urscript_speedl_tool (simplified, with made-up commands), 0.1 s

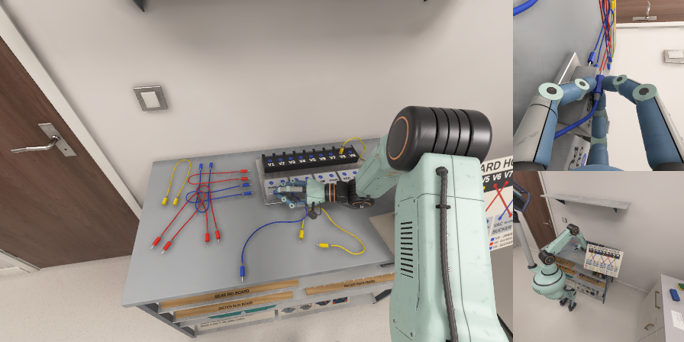R 81 607 461, -93 28 22, -10 -81 58, 9, tips 0 -12 147, 11 7 147, -11 7 146. Base. Camera 1523, 0 74 68, 100 0 0

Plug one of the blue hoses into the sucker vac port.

speedl(in_tool([0.062, 0.105, -0.148, 0.94, -0.07, -0.01]), a=5)
rq_move(255)
set_thumb([0.000, 0.000, 0.000])
set_index([0.000, 0.000, 0.000])
set_middle([0.000, 0.000, 0.000])
set_base([0.000, 0.000, 0.00])
